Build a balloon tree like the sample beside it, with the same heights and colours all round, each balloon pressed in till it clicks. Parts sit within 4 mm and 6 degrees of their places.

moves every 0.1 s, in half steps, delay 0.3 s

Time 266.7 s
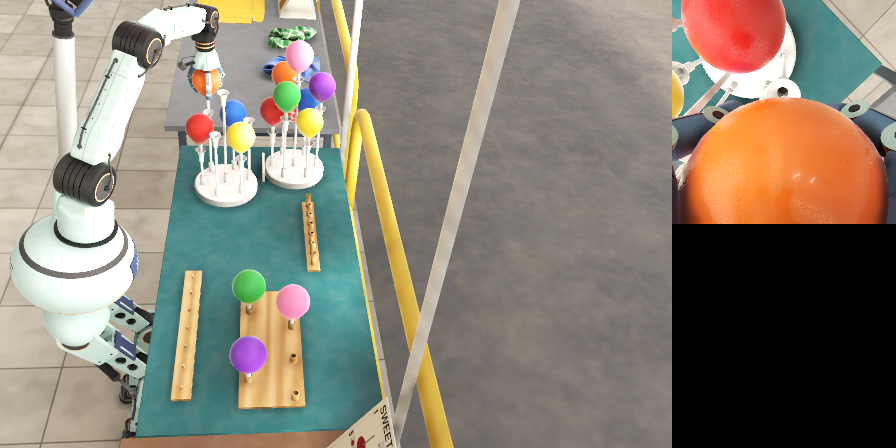C540 R416773723501600500474500597052t500463646i529517646m472515646e386696643

R499522498
R500522500
R500528500
R500534500i493495498m508497498
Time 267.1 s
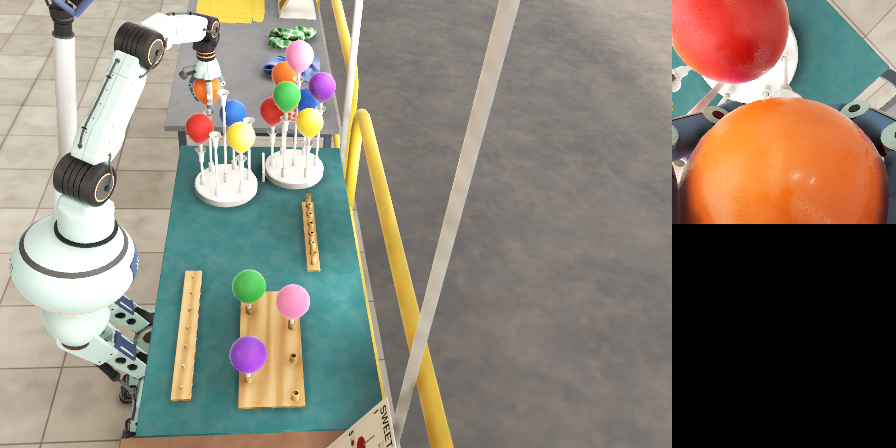C540 R416779723501600500474500597052t500463646i529517646m472515645e387696643

R500534500
hold
hold
R500532503
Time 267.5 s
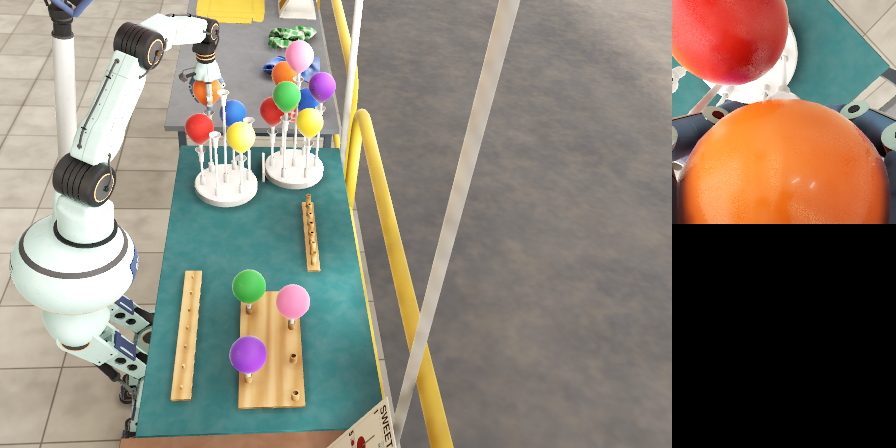C540 R416780723501600501474499597051t500463646i528517645m473514645e387696643

R500530503
R501516502
R501500502
R501486502
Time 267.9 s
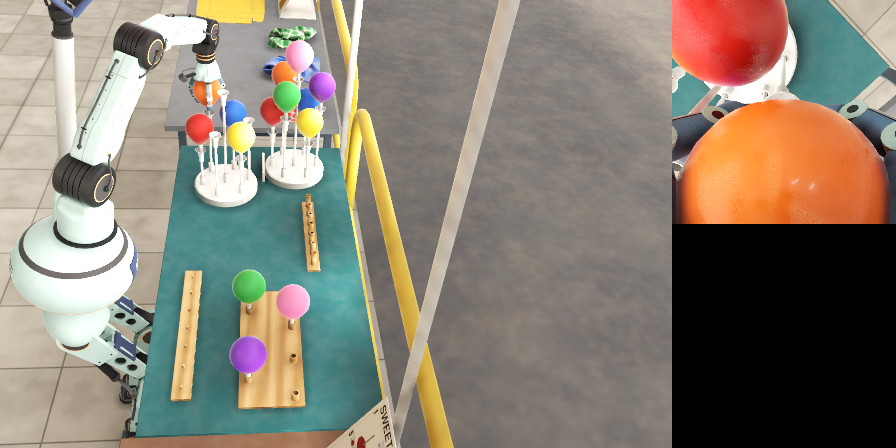C540 R416780723501600501474499597050t500463646i528516645m473514645e387696643

R500474500
R499478498
hold
hold
